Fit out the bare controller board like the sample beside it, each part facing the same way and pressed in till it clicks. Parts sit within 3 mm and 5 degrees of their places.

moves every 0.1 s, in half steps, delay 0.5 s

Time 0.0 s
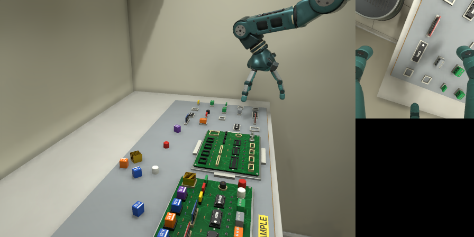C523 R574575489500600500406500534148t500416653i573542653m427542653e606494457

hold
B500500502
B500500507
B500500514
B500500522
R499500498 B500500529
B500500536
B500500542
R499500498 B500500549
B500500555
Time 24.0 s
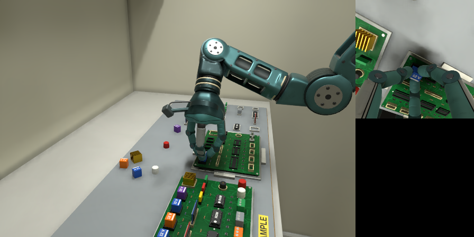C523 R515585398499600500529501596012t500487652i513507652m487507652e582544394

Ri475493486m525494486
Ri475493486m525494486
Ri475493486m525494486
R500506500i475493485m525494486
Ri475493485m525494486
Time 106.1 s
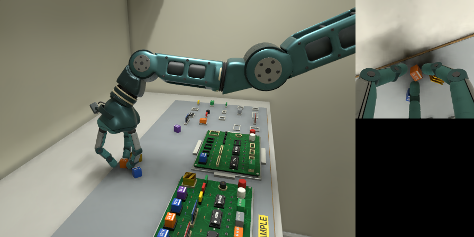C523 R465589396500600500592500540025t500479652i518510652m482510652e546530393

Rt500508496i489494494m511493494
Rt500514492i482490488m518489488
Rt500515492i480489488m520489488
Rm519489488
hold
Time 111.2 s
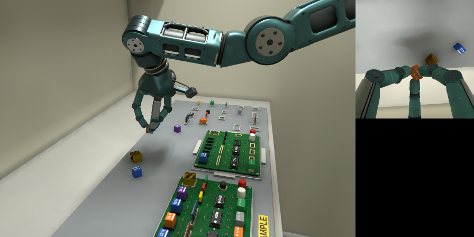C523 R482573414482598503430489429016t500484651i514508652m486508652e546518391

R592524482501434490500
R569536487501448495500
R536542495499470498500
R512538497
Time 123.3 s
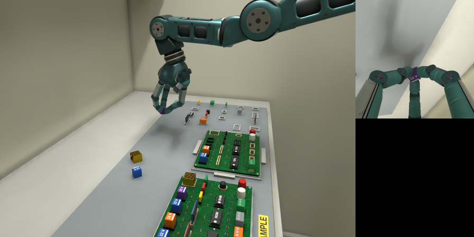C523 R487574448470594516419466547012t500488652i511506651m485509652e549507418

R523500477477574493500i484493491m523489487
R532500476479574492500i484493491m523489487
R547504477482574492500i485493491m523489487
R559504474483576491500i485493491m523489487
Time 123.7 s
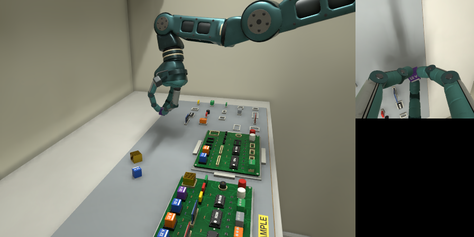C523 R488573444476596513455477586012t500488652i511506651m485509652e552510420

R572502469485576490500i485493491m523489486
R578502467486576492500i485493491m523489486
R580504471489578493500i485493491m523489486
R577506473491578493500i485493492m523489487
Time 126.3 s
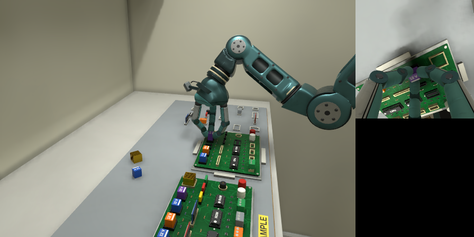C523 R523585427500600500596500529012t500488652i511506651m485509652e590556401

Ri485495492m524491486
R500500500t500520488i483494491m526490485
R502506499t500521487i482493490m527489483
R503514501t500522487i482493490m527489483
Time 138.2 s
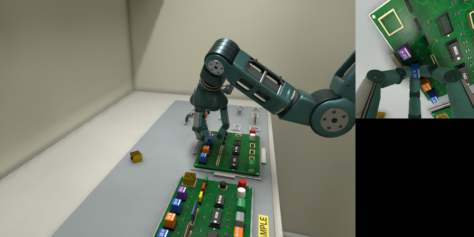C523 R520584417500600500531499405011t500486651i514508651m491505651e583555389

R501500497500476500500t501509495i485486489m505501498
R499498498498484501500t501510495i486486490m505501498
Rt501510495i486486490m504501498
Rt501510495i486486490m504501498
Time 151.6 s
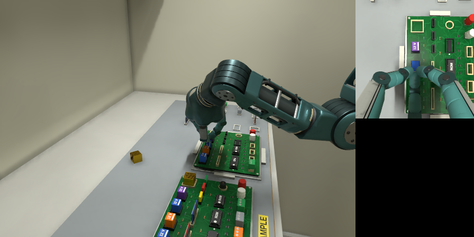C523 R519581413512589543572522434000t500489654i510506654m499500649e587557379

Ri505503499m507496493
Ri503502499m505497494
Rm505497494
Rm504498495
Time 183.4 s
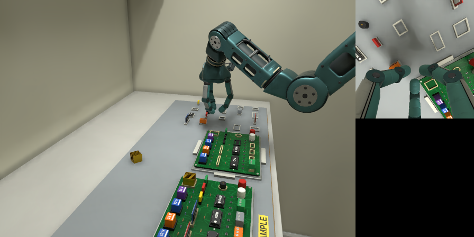C523 R529577463507600498525497403018t500483652i515509653m485509653e578546412

R494506510
hold
R500500500
hold
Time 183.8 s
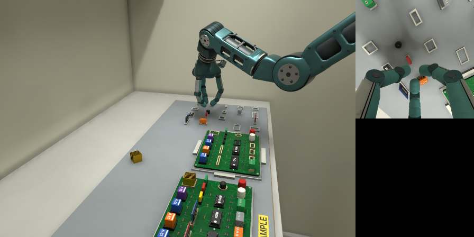C523 R525579479507600498523496403018t500483652i515509653m485509653e574537422

R500510500t500498500i501501500m499501500
R502524499500496500500
R502536499
R502540499
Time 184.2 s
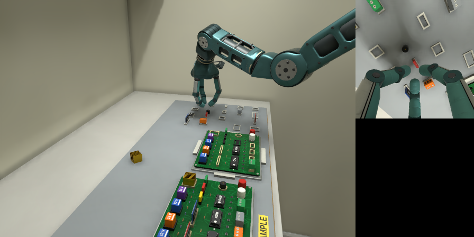C523 R524580480506600498523497403018t500483652i515509653m485509653e573537422

R500534500
R500524500
R500514500
hold
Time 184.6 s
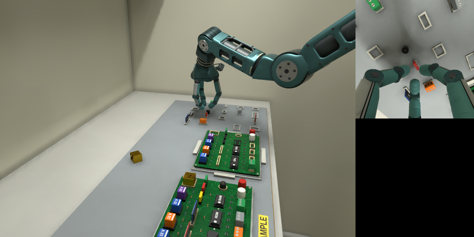C523 R524584480506600498525497403021t500481652i516509653m484509653e574538422

hold
hold
R499498498
hold
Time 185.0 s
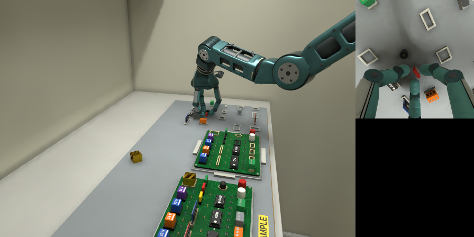C523 R524590480506600498525497403021t500481652i516509653m484510653e575538421

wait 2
Rt500505500i495497500m505497500
hold
Rt500505500i495497500m505497500
Rt500505500i495497500m506497500
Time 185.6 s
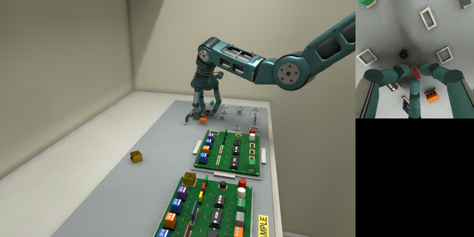C523 R524590480506600498525497403021t500481652i516509653m484510653e575539421

Rt500505500i495497500m505497500
Rt500503500i499499499m503498499
R500500500t500503498i493496496m505497496
Rt500506496i488493492m510495493
Rt500509494i484491490m512494492
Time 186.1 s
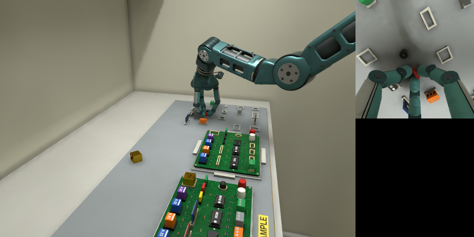C523 R524590480506600498525497403010t500487653i511507653m489507653e575538421

Rt500508496i486492492
hold
hold
Rt500504498i488493493m508496496
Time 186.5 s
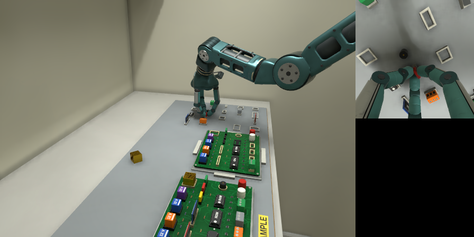C523 R524590480506600498525497403006t500489652i511506653m492505652e575538421

Rt500498500i495497496m501500499
Rt500492501i503501499m493504501
Rt500490502i505503500m490506502
Rt500490502i505503500m490506502
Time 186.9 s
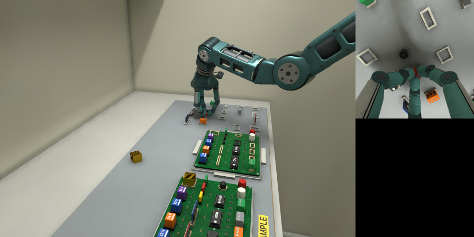C523 R524590480506600498525497403003t500492651i511506653m493504651e575538421

Rt500495500
Rt500499500m498501500
hold
R500490500
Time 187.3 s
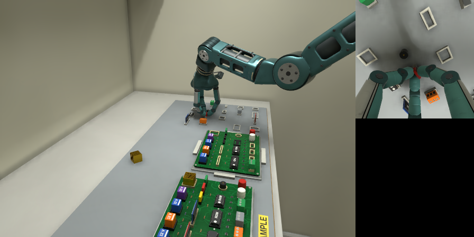C523 R524590480506600498525497403012t500485652i513508652m489506651e575538421

R500472500
R500452500
R500438500i499500500
R500452500
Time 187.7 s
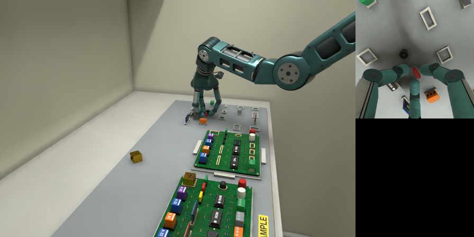C523 R524590480506600498525497403022t500481652i517510653m483510652e575538421

R500486500
R502512499
hold
R500504500
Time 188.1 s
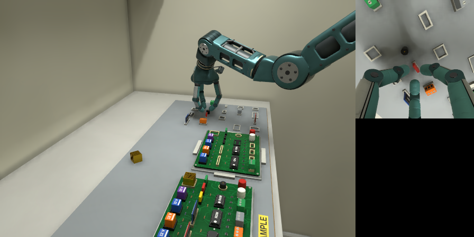C523 R524581480506600499525497403022t500481653i517510653m483510652e574537422

hold
hold
hold
hold
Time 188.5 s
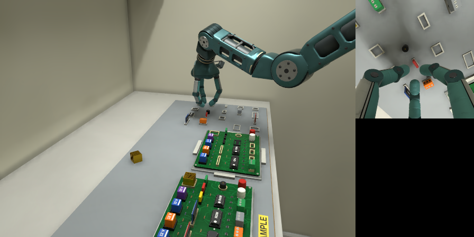C523 R524580480506600498525497403022t500481653i516509653m483510652e574537422

R500514500500494500500
R500530500500492500500
R500540500500494500500
R500536500
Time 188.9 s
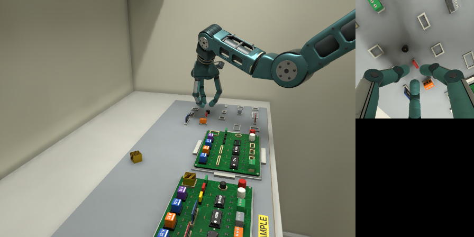C523 R524580480506600498525497403022t500481653i516509653m483510652e574537422

R500528500500498500500
R500520500
R500510500
hold
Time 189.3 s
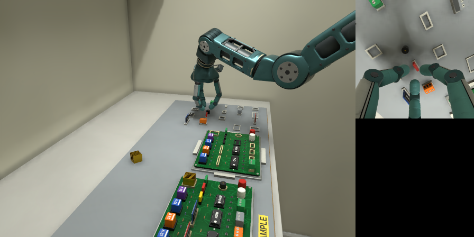C523 R524585480506600498528497404022t500481653i516509653m483510652e575538422

hold
hold
Rt500505500i495497500m504498500
hold
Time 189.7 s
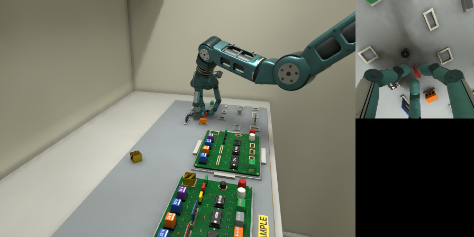C523 R524590480506600498529497404022t500481653i516509653m483510652e575539421

Rt500505500m504498500
Rt500505500i495497500m504498500
Rt500505500i495497500m504498500
Rt500505500i495497500m504498500
Rt500502499i496498498m502499499
Rt500506496i491495494m507496495
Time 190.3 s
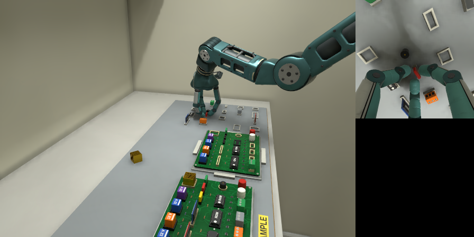C523 R524590480506600498529497404014t500485653i513507653m486508652e575539421

Rt500509494i487492491m511494493
Rt500510495i486492491m512493493
Rt500507496i485491490m508495495
Ri486492491m506497497
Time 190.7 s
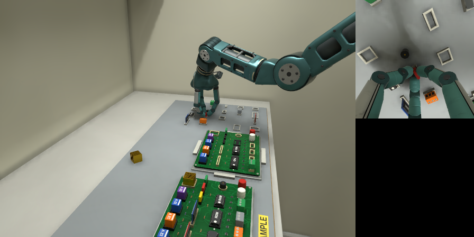C523 R524590480506600499529497404008t500489654i511506654m488507653e575539421

Rt500505497m506497497
Rm506498497
hold
R500492500i485491491m506498497
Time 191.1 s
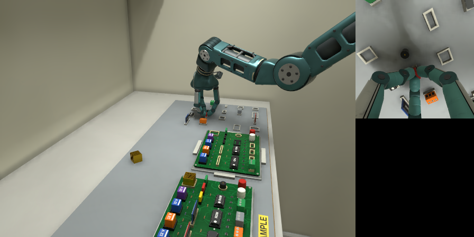C523 R524590480506600498529497404003t500492651i511506653m493504650e575539421

R500478500m506499497
R500458493i485491491m506499498
R503442482t501505498i485491491m506499498
R508442458t501505498i485491491m506499498
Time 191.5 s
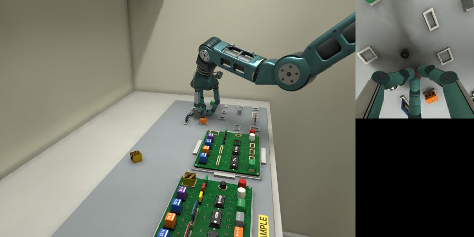C523 R524590480506600498529497404003t500492651i511506653m493504650e575539421

R514458429500502500500t501505498i485490490m507499497
R517476408t501505497i485490490m507500497
R520486397499502498500t501505497i485490490m507500497
R520492397499502498500t501505497i485490490m506500497
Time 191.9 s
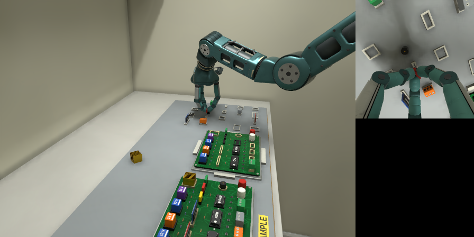C523 R524582479506600499529497404003t500492651i511506653m493504650e575539421

R520498397t501505498i485490490m506500497
R520504400499502498500t501505498i484490490m506501498
R520508400t501505498i484490490m506501498
R517518411t501505498i484490490m506501498
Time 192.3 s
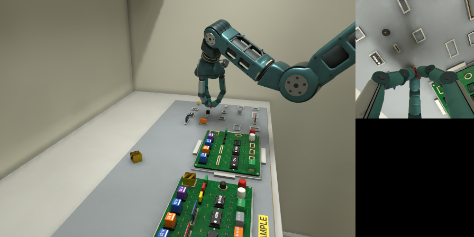C523 R528576462506600499528498404003t500492651i511506653m493504650e578546411

R512532430497502499500t501505498i484490490m506501498
R508538458t501504497i484490489m506501498
R503536482t501504497i484489489m506502498
R501526495t501504497i484489489m506502498
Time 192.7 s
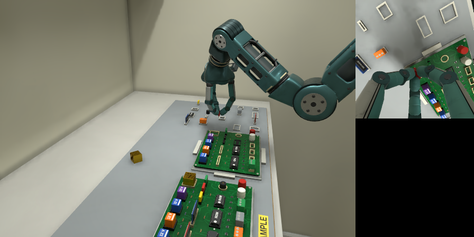C523 R532576442506600499527498404003t500492651i511506653m492504650e583553400

R500512500t501504498i484489489m506502498
Rt501504498i484489489m506502498
Rt501504498i484489489m506503498
R500500500t501504498i484489489m506503498
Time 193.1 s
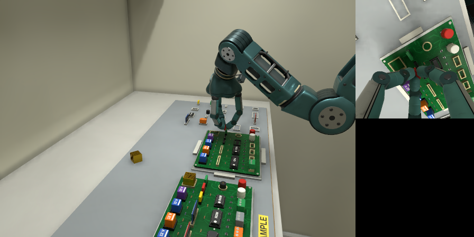C523 R533583431506600498526497403003t500492651i511506653m492504650e588557394

R500500500500498496500t501504498i484489489m506503498
R498500501498496489500t501504498i484489489m506503499
R498500501498496489500t501504498i484489489m506503499
R498500501499498494500t501504498i484489489m506503499
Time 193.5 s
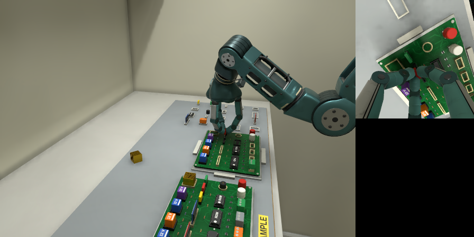C523 R533584431506600498526496404003t500492651i511506653m492504650e588557394

R500500500t501504498i484489489m506502498
Rt501504498i484489489m506502498
Rt501504498i484489489m506502498
Rt501504498i484489489m506503498
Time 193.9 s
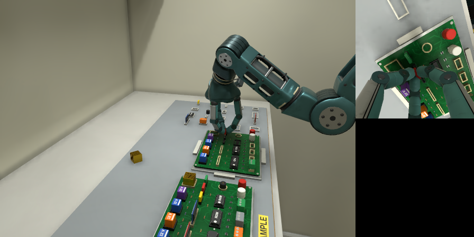C523 R533584431511599497528494404003t500492651i511506653m492504650e586556395

R500502500498500501500t501504498i484489489m506503498
R502504499t501504498i484489489m506503498
R502506499t501504498i484489489m506503498
Rt501504498i484489489m506502498
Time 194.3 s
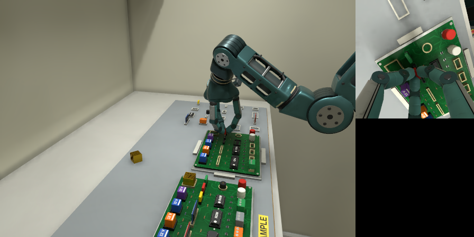C523 R533584431512599497528494404003t500492651i511506653m492504650e586556395

Rt501504498i484489489m506502498
R500502500t501504498i484489489m506502498
Rt501504498i484489489m506502498
Rt501504498i484489489m506502498
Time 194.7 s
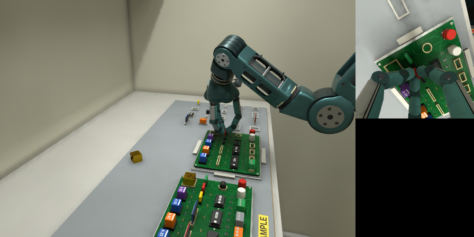C523 R533585431512599496528493404003t500492651i511506653m492504650e586556395

Rt501504498i484489489m506503499
Rt501504498i484489489m506502499
Rt502512494i473483478m516497492
R502502499t502522486i463477463m528490480
Rt502526482i459475456m532487474
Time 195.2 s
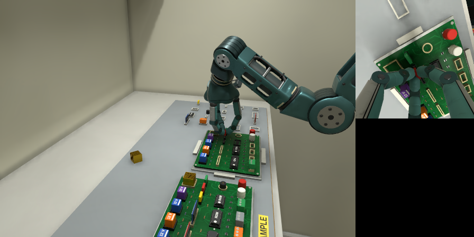C523 R533585431512599496528493404003t500492651i511506653m492504650e586556395

R502504499t500526480i462478464m532482469
R504510500
R505520497
R505526497
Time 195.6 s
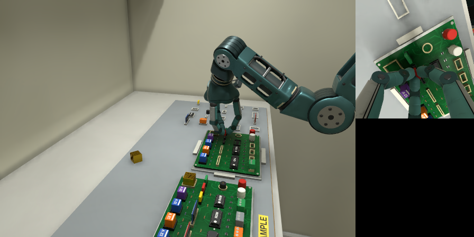C523 R533585431512599496528493404002t500493650i510506652m493504650e586556395

R507530496
R507534496
R509538495t500524482
R509538495m530483471
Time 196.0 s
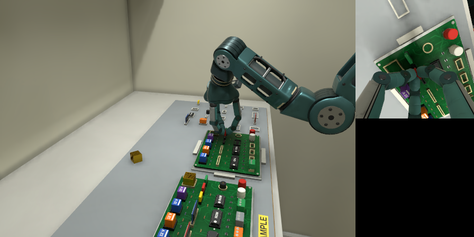C523 R533586431511599497528494404000t500495649i510506652m494503649e587556394

hold
R503524498
R503516498
R502506499
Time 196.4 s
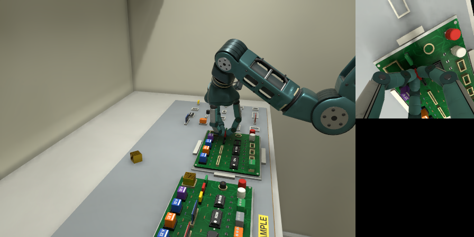C523 R533587431510599497528495404000t500495649i511506652m494503649e587556394

R500500500
R500498500
R501498502
hold
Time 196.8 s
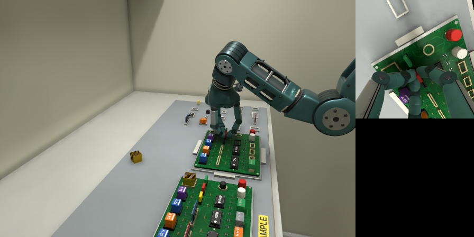C523 R534588431511599497528494404000t500495648i510506652m494503648e588557394

R500498500
hold
R500498500t500520487i467481471m525485478
R500494500t500516490i471483477m521488483
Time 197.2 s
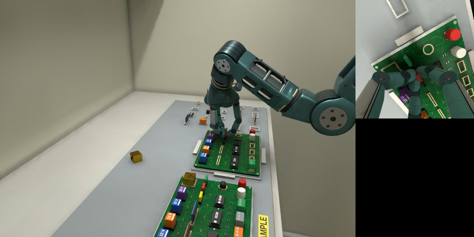C523 R534588431512599496528493404000t500495648i510506652m495503648e587557394

R500492500t500514492i474485481m518490487
R500490500t500512493i476486483m516491489
R500486500t500511494i477487484m514492490
R500480500t500510495i479488486m513492491
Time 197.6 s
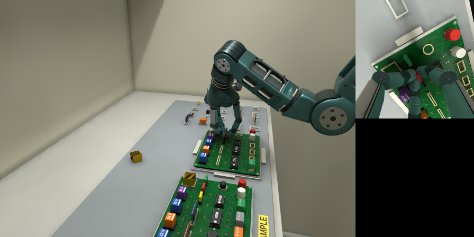C523 R534587431512599496528493404000t500495649i510506652m495503648e588557394

R500482500t500509495m512493492
Ri480488487
Rt500508496m511494493
Ri481489488
